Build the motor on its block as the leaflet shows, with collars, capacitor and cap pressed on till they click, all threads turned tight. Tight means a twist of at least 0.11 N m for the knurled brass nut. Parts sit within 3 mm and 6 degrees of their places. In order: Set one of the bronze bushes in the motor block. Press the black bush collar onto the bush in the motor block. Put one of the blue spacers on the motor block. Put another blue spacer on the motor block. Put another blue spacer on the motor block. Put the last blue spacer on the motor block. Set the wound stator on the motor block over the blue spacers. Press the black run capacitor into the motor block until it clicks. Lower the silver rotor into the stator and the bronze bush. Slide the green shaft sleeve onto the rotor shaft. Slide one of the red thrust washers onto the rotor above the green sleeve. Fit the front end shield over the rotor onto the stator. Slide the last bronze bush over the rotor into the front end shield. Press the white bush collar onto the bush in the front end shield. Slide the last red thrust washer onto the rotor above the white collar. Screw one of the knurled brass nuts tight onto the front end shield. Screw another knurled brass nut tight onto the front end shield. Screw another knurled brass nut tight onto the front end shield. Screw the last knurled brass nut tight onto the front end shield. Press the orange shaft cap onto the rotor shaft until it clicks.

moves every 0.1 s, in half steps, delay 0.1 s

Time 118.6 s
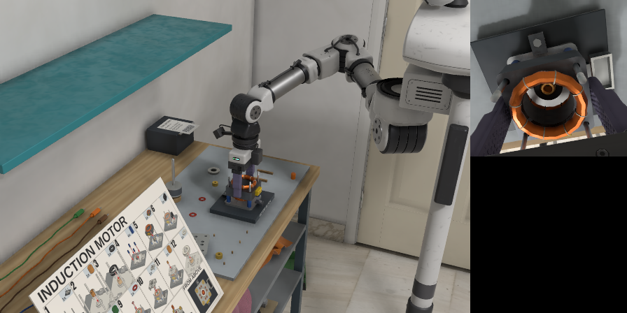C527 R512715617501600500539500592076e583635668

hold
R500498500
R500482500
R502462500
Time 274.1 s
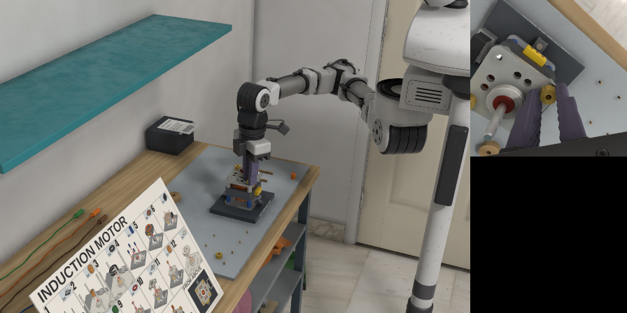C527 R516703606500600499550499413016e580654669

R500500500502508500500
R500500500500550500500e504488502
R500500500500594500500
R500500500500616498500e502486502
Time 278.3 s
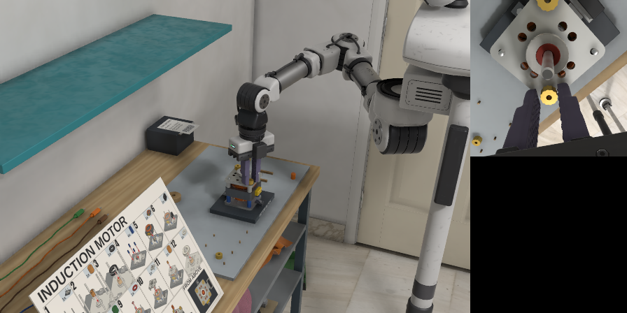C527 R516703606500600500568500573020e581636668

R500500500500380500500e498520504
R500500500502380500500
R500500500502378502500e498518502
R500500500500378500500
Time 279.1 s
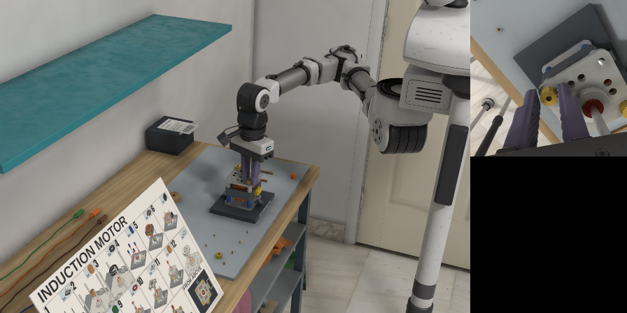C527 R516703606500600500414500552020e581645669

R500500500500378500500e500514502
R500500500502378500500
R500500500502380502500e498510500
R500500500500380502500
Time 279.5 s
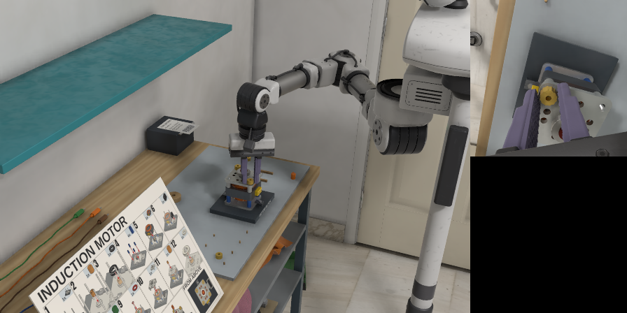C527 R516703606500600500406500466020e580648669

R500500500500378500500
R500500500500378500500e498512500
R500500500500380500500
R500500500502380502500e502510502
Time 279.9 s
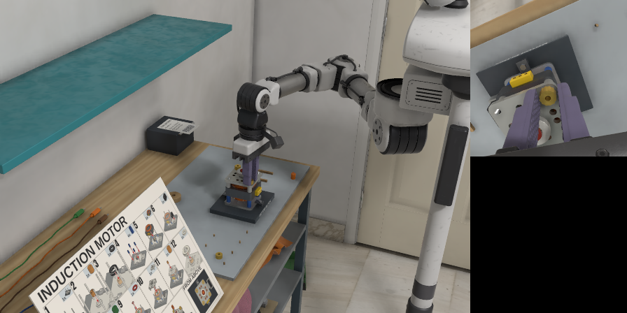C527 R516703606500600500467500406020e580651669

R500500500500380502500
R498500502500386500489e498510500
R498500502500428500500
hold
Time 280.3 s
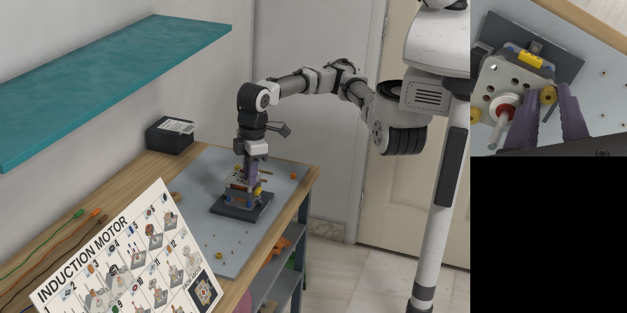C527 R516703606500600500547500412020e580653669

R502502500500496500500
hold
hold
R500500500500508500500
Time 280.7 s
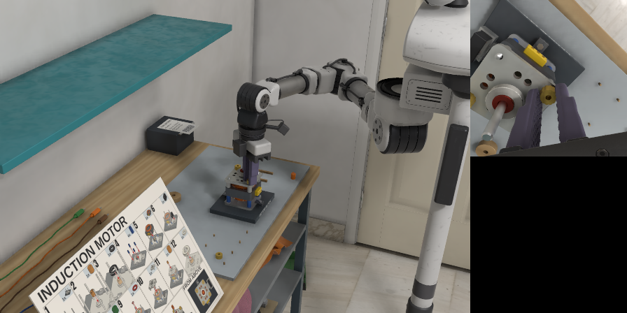C527 R516704606500600500551500414016e580654669

R500500500500550500500
R500500502500594500500e500486498
R500500502500616500500
R500500500500620498500e500482500
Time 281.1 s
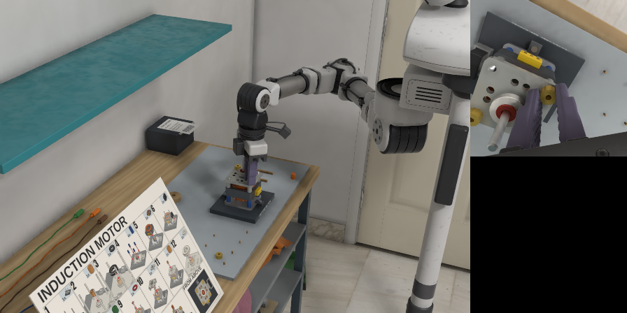C527 R516704606500600500508500400016e580652669

R500500500500620498500
R500500500500620500500
R500500500500622500500e502486500
R500500500498622500500
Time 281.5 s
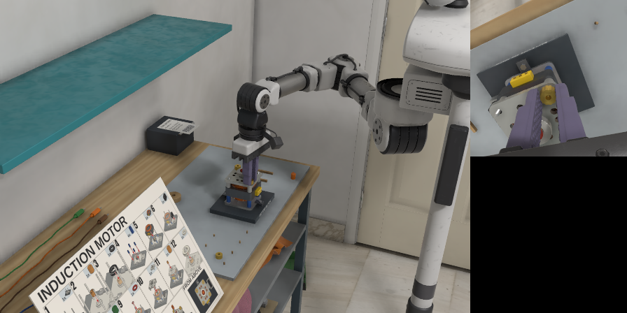C527 R516704607500600500428500431016e581649669

R500500500498620500500e502482498
R500500500498620498500
R500500500500622498500
R500500500500622498500e502482500
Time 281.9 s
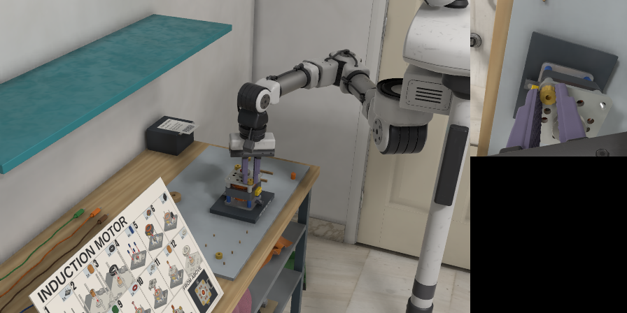C527 R516704607500600500401500512016e581646669

R498500498500620500500
R498500498500620500500e500478498
R498500500498622500500
R498500500498622500500e504480498
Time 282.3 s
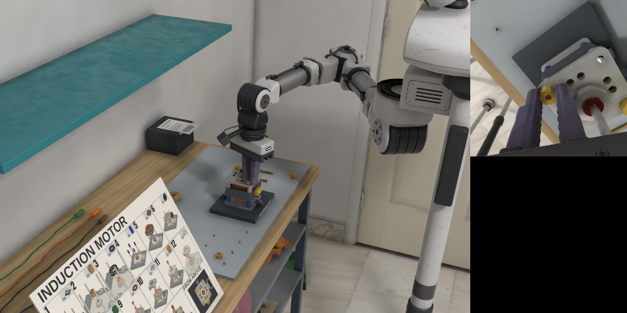C527 R516704607500600500446500584016e581642669

R498500500500620500500
R498500500500620500500
R498500500500622500500e502480498
R498500500500622500500
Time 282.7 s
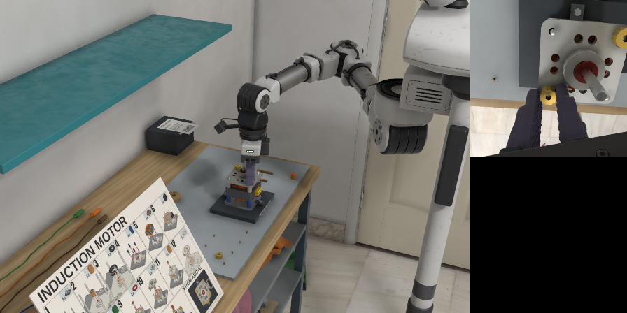C527 R516704606500600500532500595016e581638668

R498500500498620500500e504474496
R498500500498620500500
R498500500500622500500e500474494
R498500500500622500500
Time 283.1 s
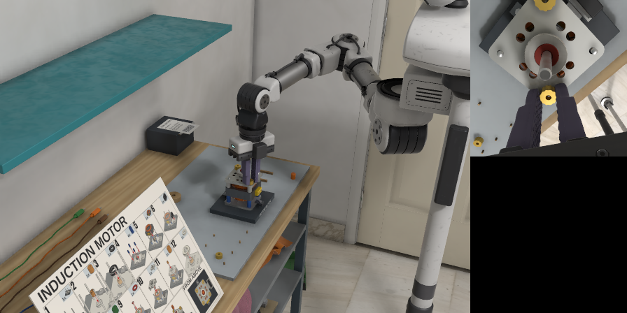C527 R516704606500600500593500536016e582633667

R500500500500620500500e502468492
R500500502500612498510
R500500502500572498504
R500500500500528500500
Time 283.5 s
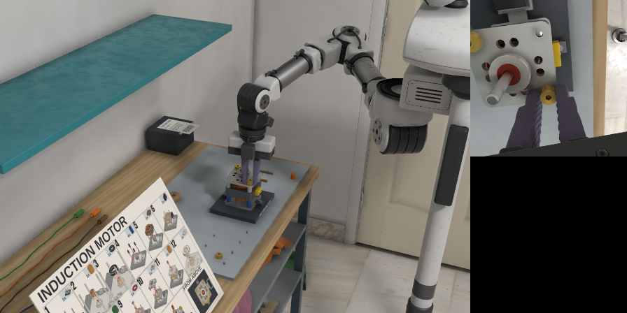C527 R516704606500600500590500456016e582628666

hold
R500500500
hold
hold
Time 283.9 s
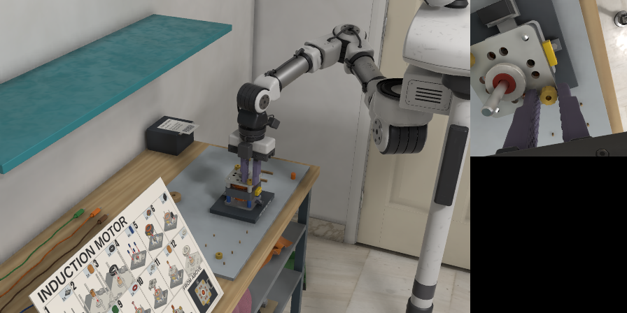C527 R516704606500600500587500451020e582628666

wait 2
R500500500500450500500
R500500498500402500500e498520506
R500500498500382500500
R500500500500380502500e502522506
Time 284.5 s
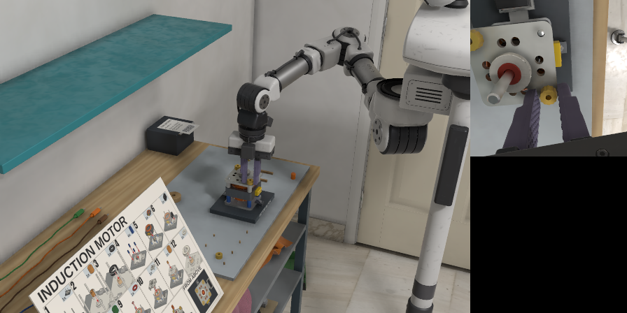C527 R516704606500600500600500505020e581631667

R500500500500378502500
R500500500502378500500
R500500500502380500500e496524504
R500500500500380500500
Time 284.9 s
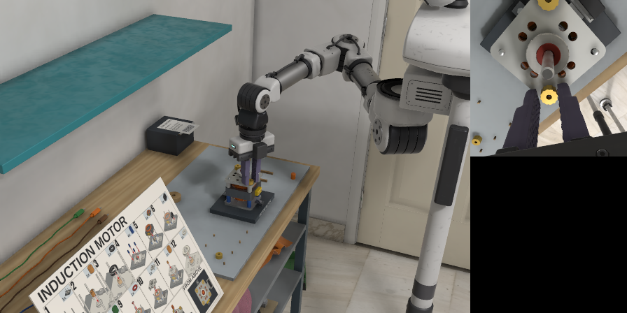C527 R516704606500600500567500574020e581637668

R500500500500378500500e502520506
R500500500500378500500
R500500500500380500500e498516502
R500500500500380502500
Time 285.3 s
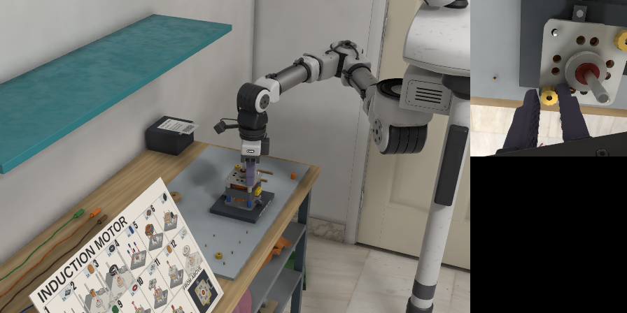C527 R516704606500600500485500599020e581641669

R500500500500380502500e500516502
R500500500502378500500
R500500500502378500500e494516500
R500500500500380502500
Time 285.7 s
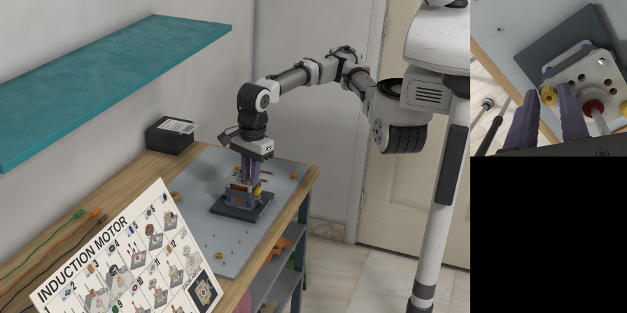C527 R516704606500600500414500551020e581645669

R500500502500380502500e500516500
R500500500500380500500
R500500500502378500500e494510498
R500500500502378502500
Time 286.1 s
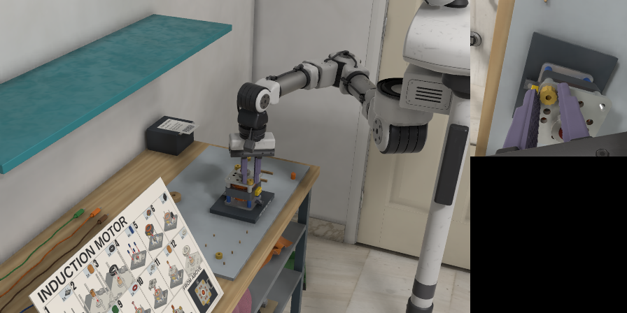C527 R516704606500600500406500466020e580649669

R500500500500380502500e498510498
R500500500500380500500
R500500500500380500500e496510498
R500500500500378500500
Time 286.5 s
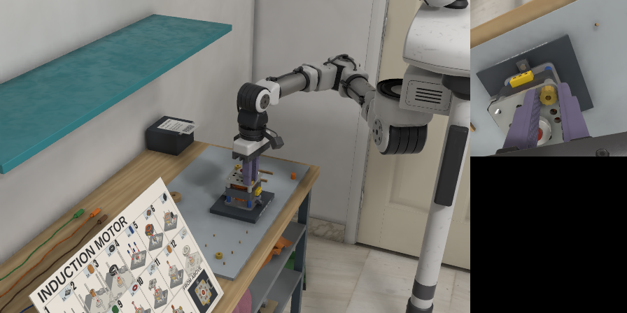C527 R516704606500600500467500406020e580652669

R500500500500378502500e498508498
R498500502500388502487
R500500502500428500500
hold
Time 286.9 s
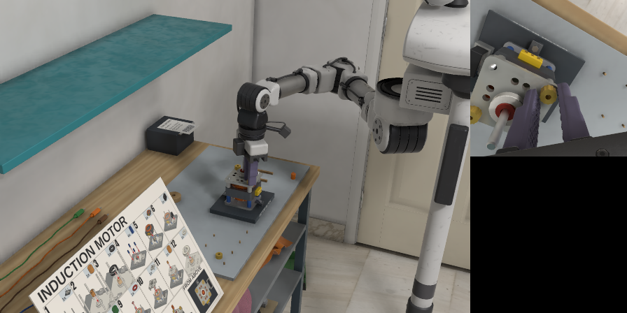C527 R516704606500600500547500411019e580654669

hold
R500500500500508500500
R500500500500546500500
R500500500500588500500e502486500
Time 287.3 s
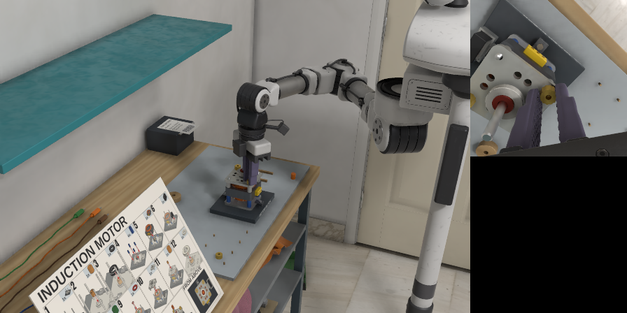C527 R516704606500600500546500411016e580654669

R500500500500610500500
R500500500500614500500
R500500500500614498500e500484500
R500500500500612498500
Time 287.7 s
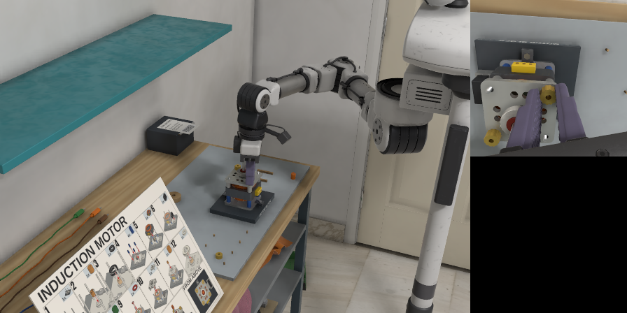C527 R516704606500600500460500409016e580651669

R500500500500612500500
R500500500500614500500e502486500
R500500500500614500500
R500500500498614500500e502484498
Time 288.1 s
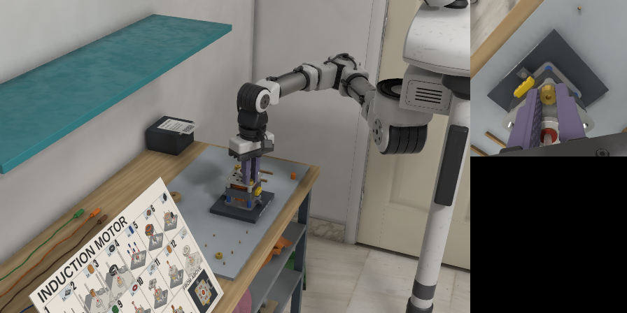C527 R516704607500600500409500458016e581648669

R500500500498614500500
R500500500498614500500
R498500500500614498500e500482500
R498500500500614498500
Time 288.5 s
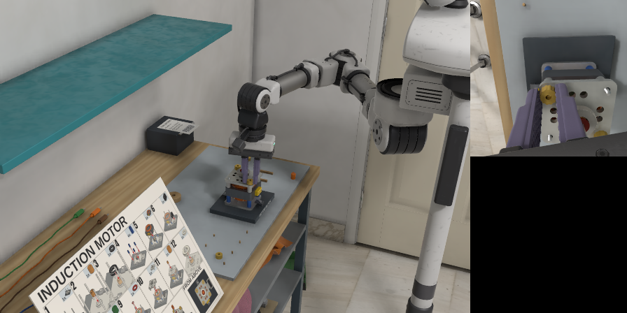C527 R516704607500600500408500539016e581645669

R498500500500614500500
R498500500498614500500e500484496
R498500500498614500500
R498500500500614500500e502480498
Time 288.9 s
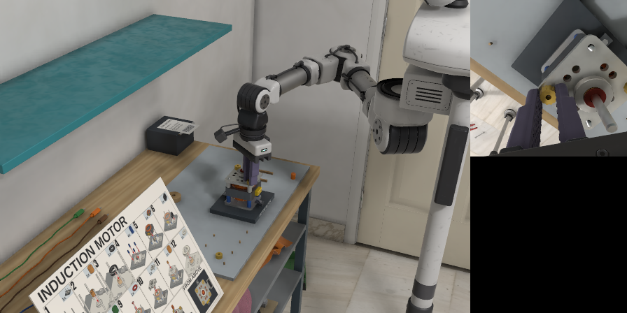C527 R516704606500600500467500595016e581642669

R498502500500614500500
R498502500500614500500e502480498
R498502500500614500500
R498502500500614500500e500478496
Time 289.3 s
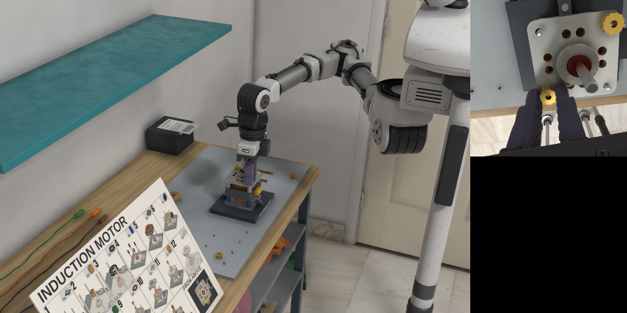C527 R516704606500600500548500588016e581637668

R498502500500614500500
R498502500498610500500e504476496
R500502500498590500500
R500500500500566500500
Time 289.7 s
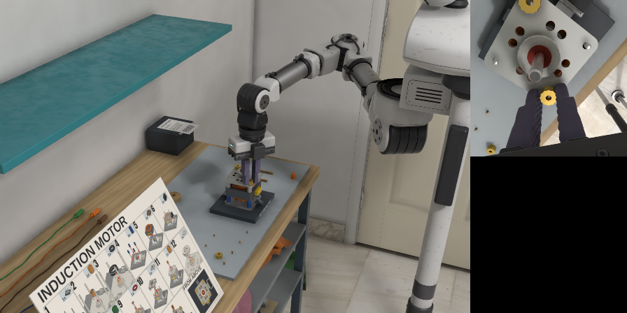C527 R516704606500600500596500527016e582633667

R500500500500538500500
hold
hold
hold
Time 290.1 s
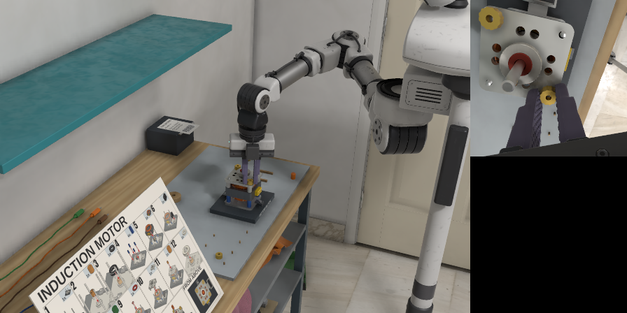C527 R516704606500600500600500504016e582632667

R500500500500500500510
R500500500500500500505
hold
hold
R500492500
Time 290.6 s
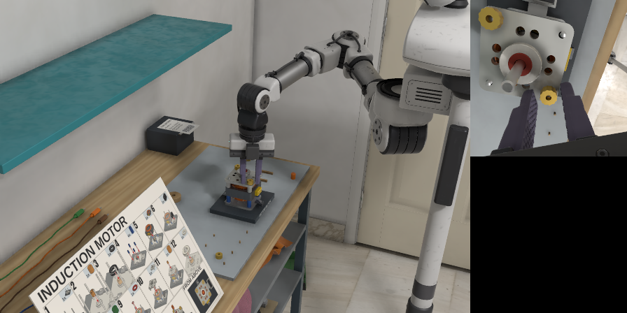C527 R516704606500600500600500504021e582632667

R500476500
R498470494500496500510
R494478484500488500500
R484492462500472500500
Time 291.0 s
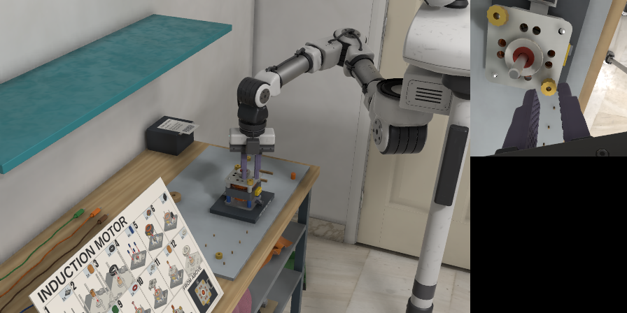C527 R515699605500600500600500508021e581630666

R476504436500454500500e428500478
R468518412500438500500
R462532396500426500500
R458544388500420500500
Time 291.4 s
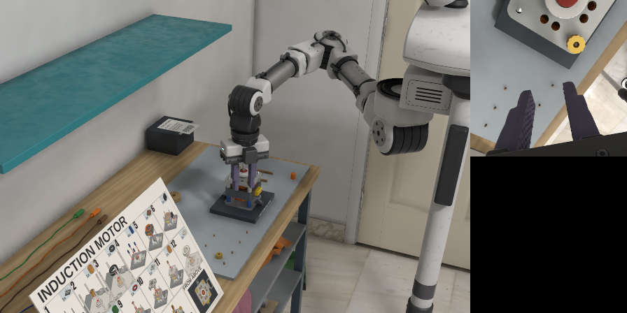C527 R509702588500600500587500549031e562633660

R458552386500418502500e380534432
R462554390500422502500
R466554402500430502500
R472552424498446500500
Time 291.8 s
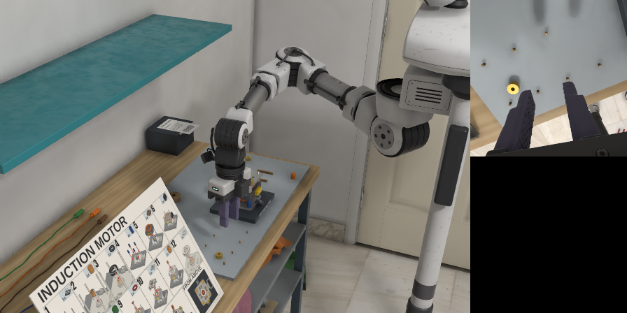C527 R500714565500600501547499588031e538641645

R480544450498464500500
R490532474498480502500
R496516490500492502500
R500506498e498496498
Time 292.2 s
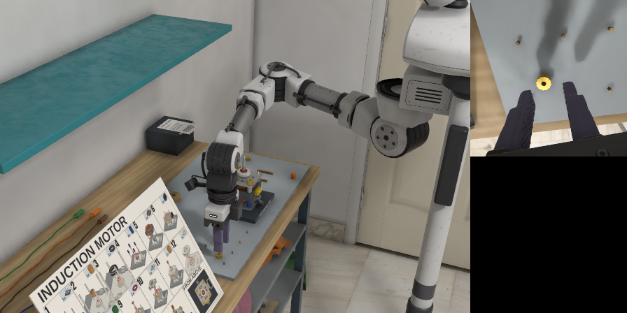C527 R498721557500600500530500595031e532647639

hold
hold
hold
R494508498
R490516496
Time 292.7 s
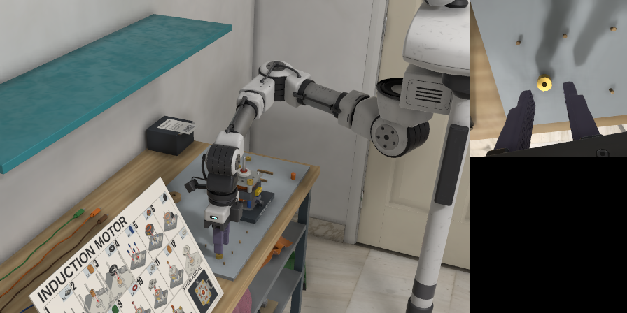C527 R498721558500600500530500595031e532646639

R494524498
R498524500
R500518500
R500512500
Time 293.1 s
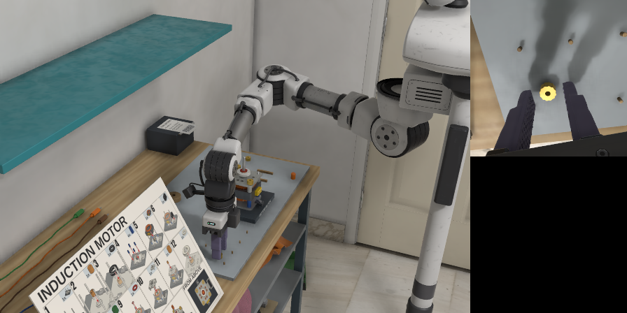C527 R496726557500600500530500595031e531649638

R500506500
hold
R500500500500500500478
hold
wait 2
